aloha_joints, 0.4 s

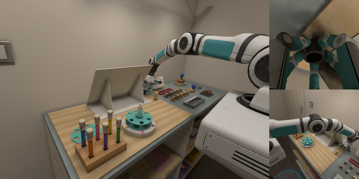R joints 29 77 40 15 62 -109, 735 -311 31, 14 18 -97, 29 93 21, 30, tips 0 -24 146, 23 -8 147, 14 18 147, -13 19 147, -22 -8 147. Torso joints 779. Base. Camera 111 480 420, 64 -69 -35, -71 -70 8
[0.508, 1.346, 0.698, 0.259, 1.074, -1.894, 0.19, 0.000, -0.024, 0.146, 0.023, -0.008, 0.147, 0.014, 0.018, 0.147, -0.013, 0.019, 0.147, -0.022, -0.008, 0.147, 0.779, 0.000, 0.000, 0.000]

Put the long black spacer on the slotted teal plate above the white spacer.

[0.515, 1.329, 0.713, 0.259, 1.078, -1.900, 0.09, 0.000, -0.010, 0.139, 0.002, 0.000, 0.135, 0.001, 0.001, 0.135, -0.001, 0.001, 0.135, -0.002, 0.000, 0.135, 0.779, 0.000, 0.000, 0.000]
